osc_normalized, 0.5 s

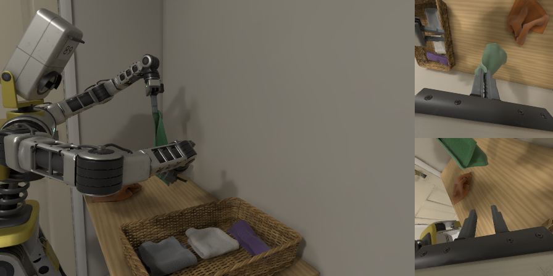R 459 -144 189, 1 77 -63, 86 -34 -39, 30. L 488 131 394, 2 -27 -96, 9 96 -27, 4. Base. Camera 181 -1028 532, 43 88 -21, 90 -43 4

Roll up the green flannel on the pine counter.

[0.012, 0.035, -0.004, 0.098, -0.113, 0.083, 0.45, -0.018, 0.002, 0.001, -0.001, 0.000, -0.284, 0.96, 0.000, 0.000, 0.000]
